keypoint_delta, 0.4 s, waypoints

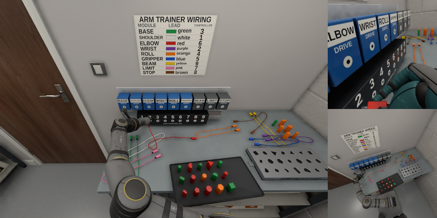R -108 539 560, -8 63 77, 99 0 10, 1, tips 4 29 104, 14 46 106, 5 38 53. Base. Camera 667, 0 63 77, 100 0 0

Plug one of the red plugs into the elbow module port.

R497561513481512483471512487t506510498i501492497m500500501 B500500500
